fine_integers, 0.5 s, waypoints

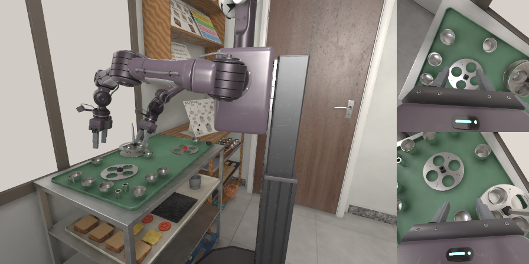R 590 -127 109, 26 45 -85, 87 -49 0, 64. L 660 83 163, 17 4 -99, 27 -96 1, 64. Base. Camera -19 785 464, 28 -92 -27, -96 -29 1
58967,-12658,10890,-24071,-14053,-6825,6388,66001,8299,16315,-30859,-4248,-2690,6393,0,0,0

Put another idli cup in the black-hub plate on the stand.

59001,-13157,10786,-24016,-14003,-6870,6388,66021,7773,16301,-30778,-4224,-2691,6393,637,1970,1140
